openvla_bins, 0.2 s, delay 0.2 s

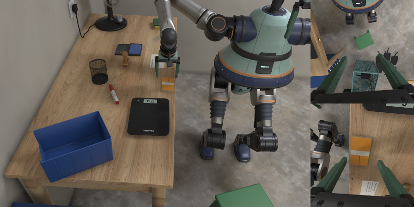R 55 -135 1289, 0 60 80, -100 -4 3, 80. L 485 -226 907, -1 73 68, 100 5 -4, 80. Camera 843, 1 -73 -68

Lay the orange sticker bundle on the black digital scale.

128 128 127 128 128 128 255 128 128 128 128 128 128 255
